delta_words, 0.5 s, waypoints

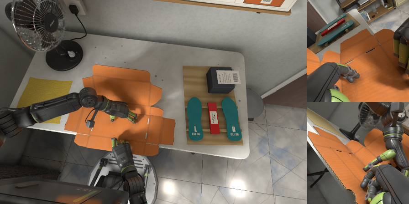R -158 822 75, -20 88 42, -37 -47 80, 29, tips 16 16 107, 16 78 107, 6 43 74, -10 40 66, -22 39 59. L -140 793 200, 3 99 -13, -100 4 3, 94, tips 16 9 124, 24 -100 125, 7 -99 125, -10 -40 66, -22 -39 60. Base. Camera 809, 1 94 35, 100 -1 0

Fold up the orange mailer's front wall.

R right 3 up 3 away 20 tipaway 0t500500500i500500500m500500500r500500500l500500500 L left 4 down 15 near 3 tipnear 1 close 15t497489502i500499500m497493501r500500500l501500499 B500500500
